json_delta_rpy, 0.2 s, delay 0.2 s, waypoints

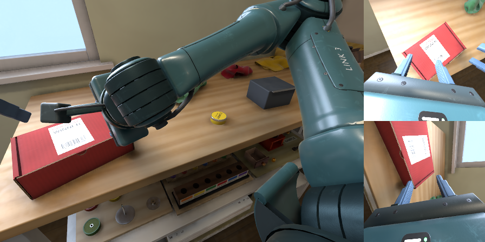R 436 -118 139, 81 4 -58, 58 3 81, 60. L 520 40 167, 40 -42 -82, -73 -68 -1, 60. Base. Head -37 36. Camera 99 -53 349, 65 -49 -58, -60 -80 0

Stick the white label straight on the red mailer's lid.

{"done": true}
